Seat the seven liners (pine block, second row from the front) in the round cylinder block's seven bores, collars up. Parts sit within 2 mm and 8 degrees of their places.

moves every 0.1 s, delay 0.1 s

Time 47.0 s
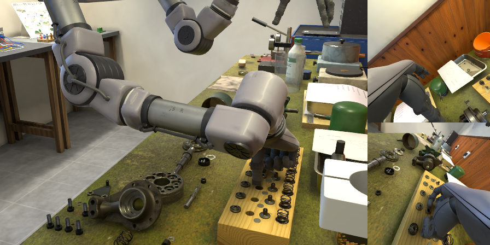C520 R541587411500600500552500585013t516526608i522564609m505544574r489540566l473538559e460539417 L573517481500600500407500537096t515512623i526395624m505394625r484394622l460398603e509532519

Rt500503500i500496500
Rt500503500i500501500
Rt500503500
Rt500503500
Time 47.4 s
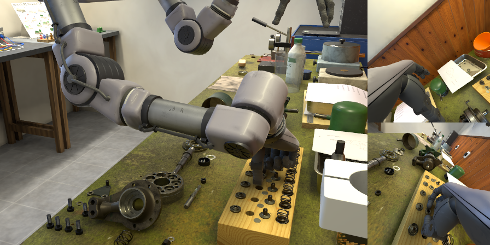C520 R541587411500600500552500585009t516529608i522562609m505544574r489540566l473538559e460539417 L573517481500600500407500537096t515512623i526395624m505394625r484394622l460398603e509532519

Rt500503501
Rt500503501
Rt500503501
hold
Rt500502500
hold
Rt500502500
hold
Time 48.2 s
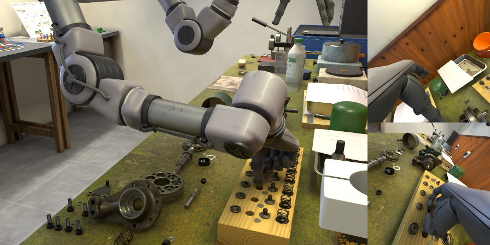C520 R541587411500600500552500585004t516534608i522564609m505544574r489540566l473538559e459539417 L573517481500600500407500537096t515512623i526395624m505394625r484394622l460398603e509532519

Rt500497500
Rt500501499i500496499m500500499r500500499
Rm500500498r500500498l500500498
Rm500500497r500500497
Rt500503499m500500497l500500498
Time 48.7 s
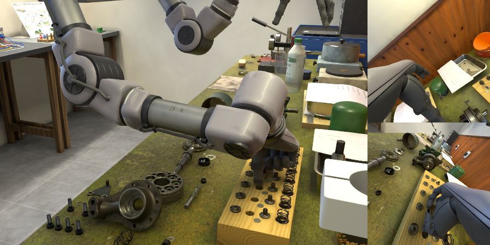C520 R541587411500600500552500585004t516534607i522562609m505544573r489541564l473538558e459539417 L573517481500600500407500537096t515512623i526395624m505394625r484394622l460398603e509532519

Rr500500498
Rl500500499
hold
R500498500
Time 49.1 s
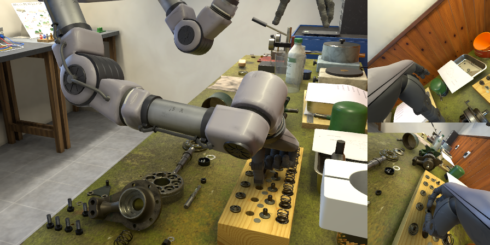C520 R541587411500600500552500585003t515535607i522562609m505544570r489541562l473538557e459539417 L573517481500600500407500537096t515512623i526395624m505394625r484394622l460398603e509532519

R501495501
R501490501i500497499m500500499
R499486501500501500500t501503499i500496498r500500499l500500499
R489484500498505502500t501504499i500495498m500500498
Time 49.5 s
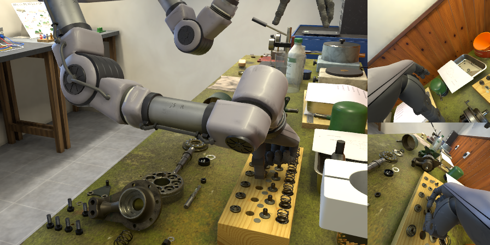C520 R541584411500600500552500585003t515535607i522562609m505544570r489541562l473538556e459539417 L573517481500600500407500537096t515512623i526395624m505394625r484394622l460398603e509532519

R478485500496509505500t501505498r500501498l500501498
R465489500496511506500t501506498i499494498m500500498
R456493499496512506500t501507497i499494497
R451497498495512507500t502508497i500493497r500500499l500500499
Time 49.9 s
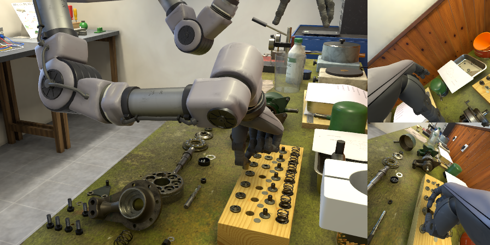C520 R527578411491599494565510575003t515535608i522562609m505544567r488541560l473539554e444542414 L573517481500600500407500537096t515512623i526395624m505394625r484394622l460398603e510532519

R452500499495512507500t502509496i499492496m500500499r500500499
R452504498496512506500
R454508497496511506500t502510495i499490495m500500498r500501499l500501499
R466513497496511506500
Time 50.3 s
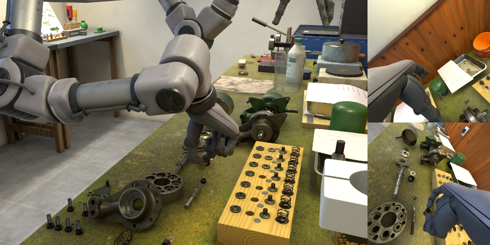C520 R505580410481597489576522561002t514535608i522562609m505544566r488542559l473539553e422540409 L573517481500600500407500537096t515512623i526395624m505394625r484394622l460398603e510532519

R482517498497510505500t503511494i499489494m500501498r500501498l500501499
R494514499498507504500t504512494l500500499
R501509499498503503500t504513494i499488494m500501499r500500498
R503505499499501501500
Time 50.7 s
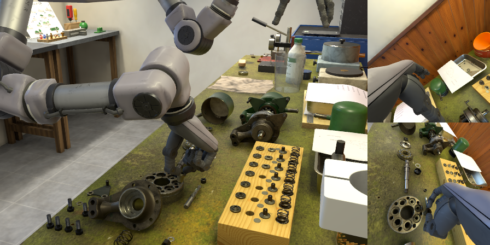C520 R501585409474596488580528552003t514535608i522562609m505545564r488543557l472540552e418540409 L573517481500600500407500537096t515512623i526395624m505394625r484394622l460398603e510532519

hold
R500501499i499487493m500500499l500501499
hold
hold
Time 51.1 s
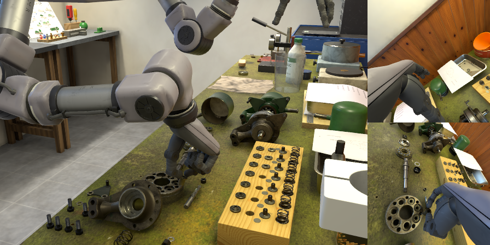C520 R501586409474596488580529552003t514535608i522562610m505545564r488542556l472540552e419541410 L573517481500600500407500537096t515512623i526395624m505394625r484394622l460398603e509532519

hold
hold
R490500512
R480501524501501499500
R476502528502501499500
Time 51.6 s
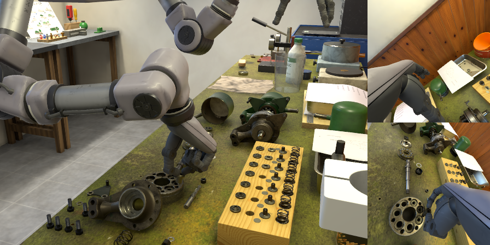C520 R498586412474596488581529552003t514535608i522561610m505545563r488542556l472540551e417541411 L573517481500600500407500537096t515512623i526395624m505394625r484394622l460398603e509532519

R478502525503500499500
R485503518
R492504510
R497506504
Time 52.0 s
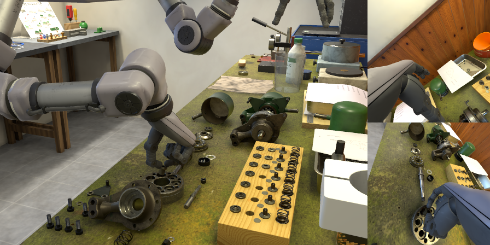C520 R490587422475596490581526552003t514535608i522561610m505545563r488542556l472540551e406540413 L573517481500600500407500537096t515512623i526395624m505394625r484394622l460398603e510532519

R499508501
R501507500
R502504500t505513493m500500499r500501499
R501502500501500499500
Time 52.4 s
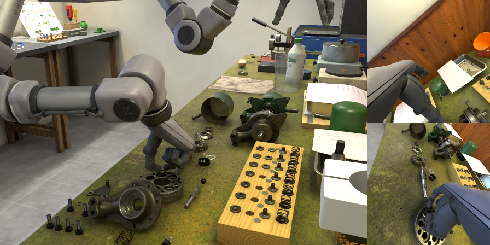C520 R490590422475596491581526552003t514535608i522561610m505545563r488543556l472540551e406541415 L573517481500600500407500537096t515512623i526395624m505394625r484394622l460398603e509532519

R501502501502501498500
R500501501503501495500
R498501500505500492500
R496501499507499490500
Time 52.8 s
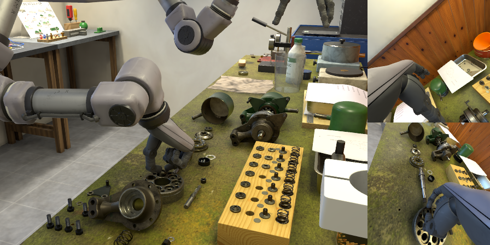C520 R491590422480598494583520553003t516535608i522561610m505545562r488543555l472540551e404540414 L573517481500600500407500537096t515512623i526395624m505394625r484394622l460398603e509532519

R497501498507500490500
R497502498506500491500
R498502498504500493500
R498502499
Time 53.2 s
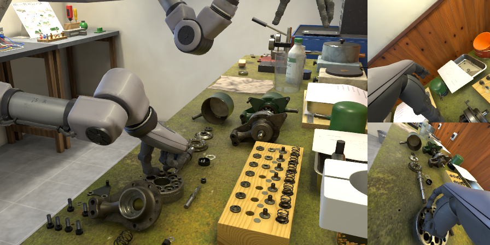C520 R490591422494600504584503554003t516535608i522561610m505545562r488543555l472540551e397535411 L573517481500600500407500537096t515512623i526395624m505394625r484394622l460398603e509532519

R499502499
R500501500499500501500
R500501500
hold
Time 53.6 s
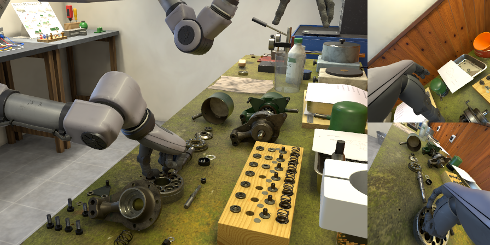C520 R490591422495600504584502554003t516535608i522561610m505545562r488543555l472540551e396535411 L573517481500600500407500537096t515512623i526395624m505394625r484394622l460398603e509532519

hold
Rt502510495i499490495
R500501500t501504498i500496498
Rt500499500i500501500
hold
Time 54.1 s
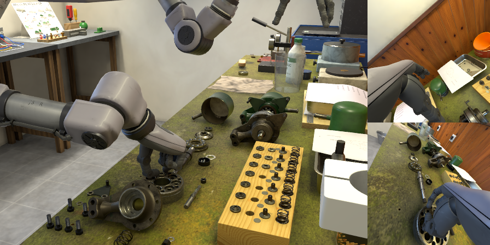C520 R490592422495600504584502554003t516535608i522561610m505545562r488543555l472540551e396535412 L573517481500600500407500537096t515512623i526395624m505394625r484394622l460398603e509532519

Rt500498500
Rt500496500i500503500m500499502r500499502l500499502
Rt500498500i500501500
R500497500t500496500i500504500
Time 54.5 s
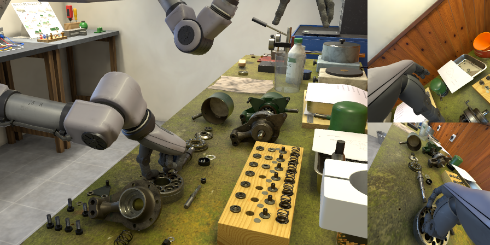C520 R490592422495600504584502554006t516532608i522563610m505544563r488543556l472540552e396535412 L573517481500600500407500537096t515512623i526395624m505394625r484394622l460398603e509532519

R501492500t500493501i501506500m500500504r500499504l500499503
R507484499500497499500t500490501i501509500m500500506r500499505l500499504
R515477498500493499500t500491501i501506500m500499507r500499505l500499504
R527475497500491499500m500500506r500499505l500499504
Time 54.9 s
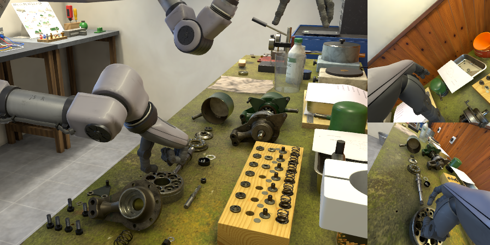C520 R492587422496600503582502557018t516524609i523571610m505544569r488541561l473539556e396534410 L573517481500600500407500537096t515512623i526395624m505394625r484394622l460398603e509532519

R538478497499490499500t500498499m500500504r500499504
R545485496499490499500
R548490496499490499500
R550495496500490499500m500500501
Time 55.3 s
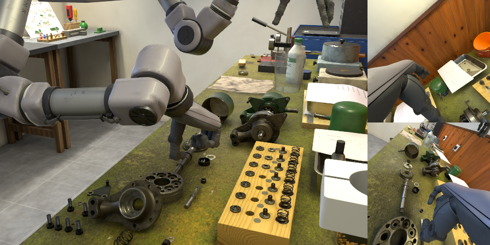C520 R509579420497600502573501568022t516521608i523572610m505544574r489540566l473538559e415541411 L573517481500600500407500537096t515512623i526395624m505394625r484394622l460398603e509532518

R550500496499490499500
R549504497499490499500
R548508499499491498500
R541511501499491498500
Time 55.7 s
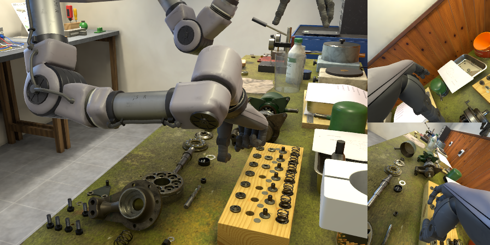C520 R530579419498600501562500579022t516521608i523572610m505544574r489540566l473538559e442545417 L573517481500600500407500537096t515512623i526395624m505394625r484394622l460398603e509532518

R530511502499492499500
R519510501499494499500
R510507501499497499500
R504504501
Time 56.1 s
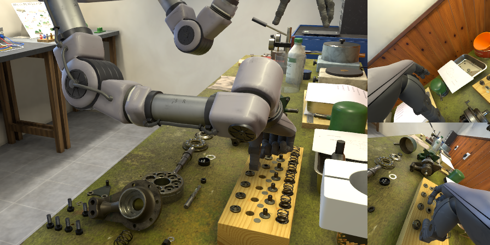C520 R542584419499600501553500585022t516521608i523572610m505544574r489540566l473538559e459542421 L573517481500600500407500537096t515512623i526395624m505394625r484394622l460398603e509532518

R501502501
hold
R500500500500499500500
hold
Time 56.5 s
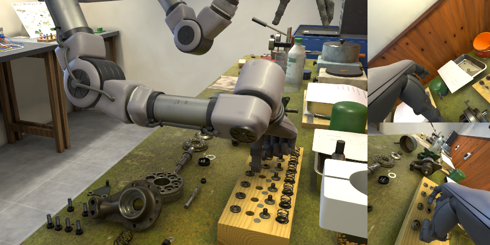C520 R543584420500600500552500585022t516521608i523572610m505544574r489540566l473538559e460541422 L573517481500600500407500537096t515512623i526395624m505394625r484394622l460398603e509532519

R500500500
hold
hold
R503504501
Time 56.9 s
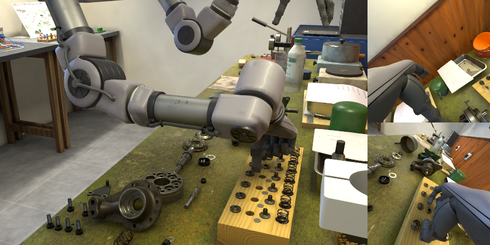C520 R543585420500600500552500586022t516521608i523572610m505544574r489540566l473538559e460541422 L573517481500600500407500537096t515512623i526395624m505394625r484394622l460398603e509532519

R506507502
R505507503
R502505501
hold
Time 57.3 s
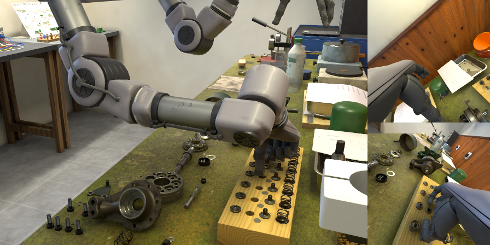C520 R545587420500600500552500586022t516521608i523572610m505544574r489540566l473538559e461541423 L573517481500600500407500537096t515512623i526395624m505394625r484394622l460398603e509532519

hold
Rt500502500i500499500
Rt500505500i500495500
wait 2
Ri500496500
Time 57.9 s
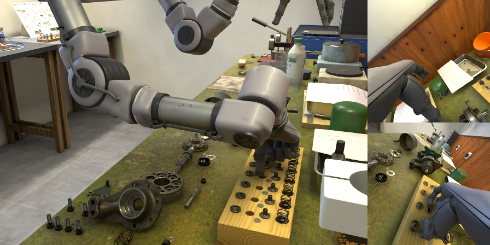C520 R545587420500600500552500586016t516525608i523568609m505544574r489540566l473538559e461541423 L573517481500600500407500537096t515512623i526395624m505394625r484394622l460398603e509532519

Ri500496500
Rt500501500i500496500
Rt500503500
Ri500501500
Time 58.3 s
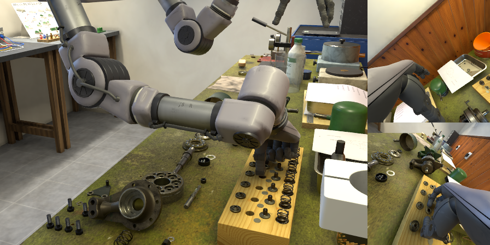C520 R545587420500600500552500586012t516526608i522564609m505544574r489540566l473538559e461541423 L573517481500600500407500537096t515512623i526395624m505394625r484394622l460398603e509532519

R500501500t499504500
hold
Rt500503501i500501501
Rt500503501
hold
Rt500502500
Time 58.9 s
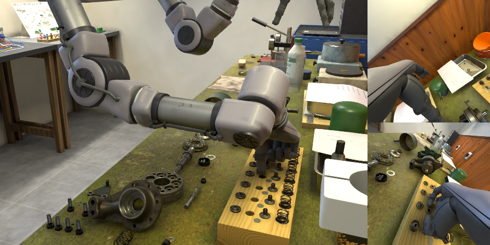C520 R545587420500600500552500586008t516531608i523565609m505544574r489540566l473538559e461541423 L573517481500600500407500537096t515512623i526395624m505394625r484394622l460398603e509532519

Rt500502500
Rt500502500
hold
Rt500502500
hold
hold
Rt500502500
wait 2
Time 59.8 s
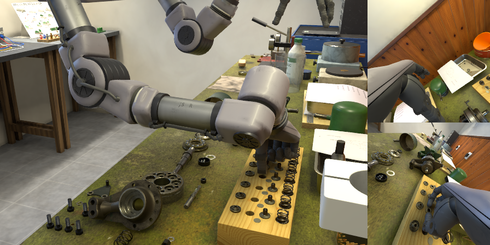C520 R545587420500600500552500586003t516536608i523565609m505544574r489540566l473538559e461541423 L573517481500600500407500537096t515512623i526395624m505394625r484394622l460398603e509532519

Rt500502500
Rt500500499i500497499
Rt501501499i500496499m500500498r500500498l500500499
Rm500500497l500500498
Rm500500497r500500497
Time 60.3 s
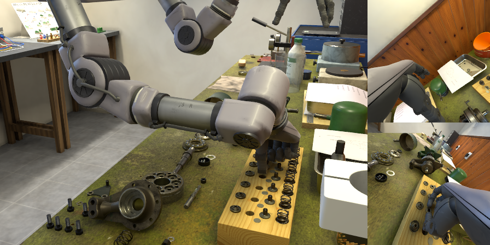C520 R545587420500600500552500586002t516536608i522564609m505544573r489540565l473538559e461541423 L573517481500600500407500537096t515512623i526395624m505394625r484394622l460398603e509532519

Rt500502499m500500497l500500498
hold
hold
R500498500
R500494501
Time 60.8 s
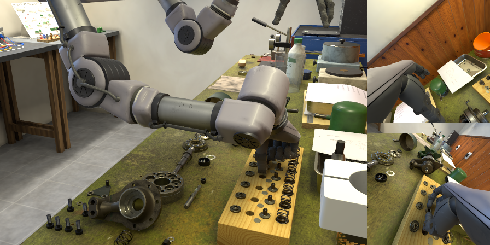C520 R545587420500600500552500586002t516536607i522563609m505544570r489540562l473538556e462541423 L573517481500600500407500537096t515512623i526395624m505394625r484394622l460398603e509532519

R501490501i500497499r500501499
R499486500500501500500t501503499i500496499m500500499r500501498l500501499
R490485498499504502500t501504498i500496498m500500498l500501498
R479485495497508504500t501505498i500495498m500500497r500500498
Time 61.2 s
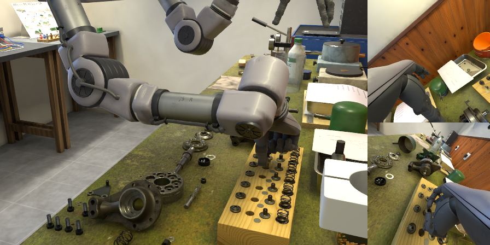C520 R544582420499600500553501585002t516536608i522563609m505544569r488541561l473538556e461541422 L573517481500600500407500537096t515512623i526395624m505394625r484394622l460398603e509532519

R469489493496509505500t501506498i500494498r500500498l500500498
R463493492496510505500t501507497i500494497
R460496491496510505500i499493497m500500499
R460498490496510505500t501508496i499492496l500501499
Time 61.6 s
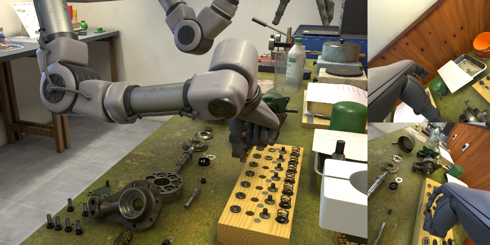C520 R530578417492599494564510576002t515536608i522563609m505544567r488541559l473539554e449544419 L573517481500600500407500537096t515512623i526395624m505394625r484394622l460398603e510532519

R460500490496510506500t501509496i499491496r500501499
R459502490496510506500
R461505490497509505500t502510495i499490495m500501499r500501499
R464508489497509505500t502511494i499489494m500501498r500500499l500500499
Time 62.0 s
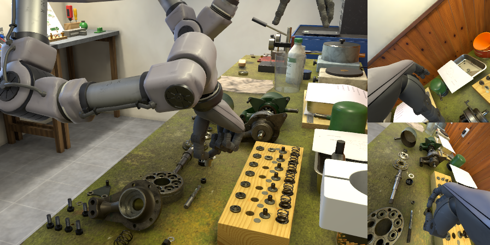C520 R512578413483598490574520564002t515536608i522563610m505544566r488542558l472540553e431543413 L573517481500600500407500537096t515512623i526395624m505394625r484394622l460398603e510532519

R472513490496509505500
R483517492497508505500t503513494i499488493m500500498r500500499
R494514496498506503500
R500509498498503502500
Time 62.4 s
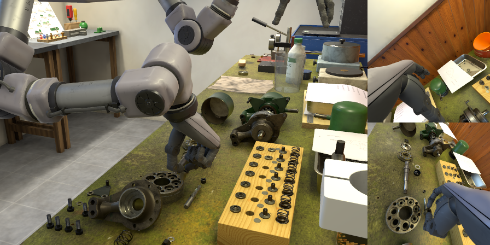C520 R501584409475596488580528554002t515536608i522563610m505545564r488542557l472539552e419540409 L573517481500600500407500537096t515512623i526395624m505394625r484394622l460398603e509532519

R502505500499501501500
R502502500
Rt503513493r500501499l500501499
hold
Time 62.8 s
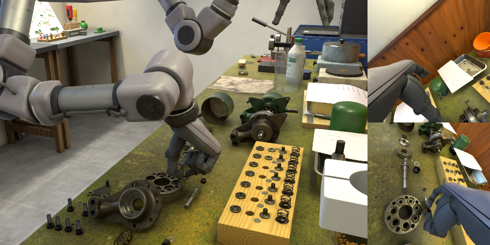C520 R502586409473596487580529552002t515537608i522563610m505545563r488542557l472540552e419541410 L573517481500600500407500537096t515512623i526395624m505394625r484394622l460398603e509532519

R500500500
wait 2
R490500506
R480500512
R475501514
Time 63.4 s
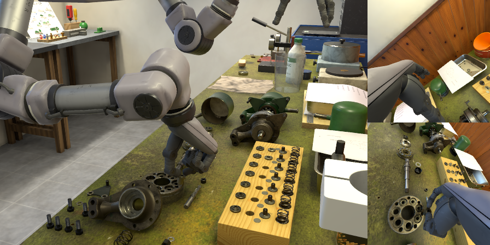C520 R497586411473596487580529552002t515537608i522563610m505545563r488543556l472540551e414540410 L573517481500600500407500537096t515512623i526395624m505394625r484394622l460398603e509532519

R477501514501500500500
R476502514
R477503513
R484503510
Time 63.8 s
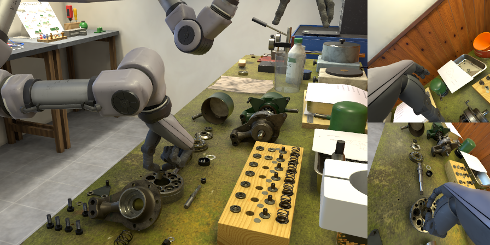C520 R488586416473596488580529552002t515537608i522563610m505545563r488543556l472540551e406537409 L573517481500600500407500537096t515512623i526395624m505394625r484394622l460398603e510532519

R491503506
R496506502
R498508500
R500507500
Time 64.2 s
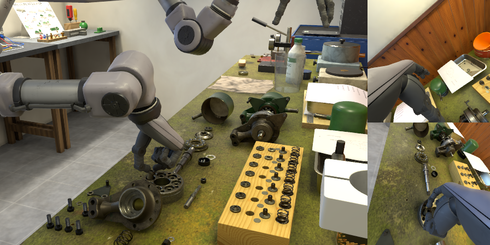C520 R484589419473596488580529552002t515537608i522563610m505545563r488543556l472540551e401536409 L573517481500600500407500537096t515512623i526395624m505394625r484394622l460398603e509532519

R502504500
R502502501501500499500
R502502501502500497500
R500501500503500494500
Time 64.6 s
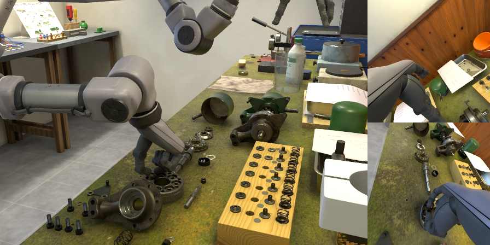C520 R485590419474596489581528552002t515536608i522563610m505545563r488543556l472540551e401537411 L573517481500600500407500537096t515512623i526395624m505394625r484394622l460398603e509532519

R498501499505500492500
R497501498506500490500
R497502498507500490500
R497502499506500491500
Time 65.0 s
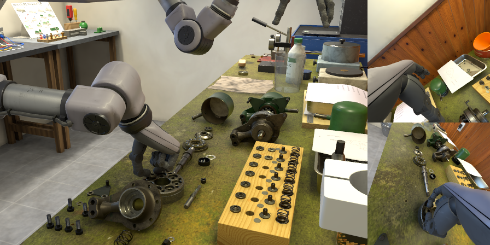C520 R485590419487599496583513554002t515537608i522563610m505545563r488543556l472540551e395532408 L573517481500600500407500537096t515512623i526395624m505394625r484394622l460398603e509532519

R498502498504501493500
hold
R499502500500500500500
R500501500
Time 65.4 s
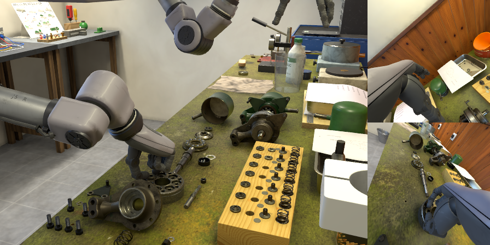C520 R484591419494600502584504554002t515536608i522563609m505545563r488543556l472540551e391528407 L573517481500600500407500537096t515512623i526395624m505394625r484394622l460398603e509532519

hold
hold
R500501500t502507497i500493497
Rt500500499i500499500
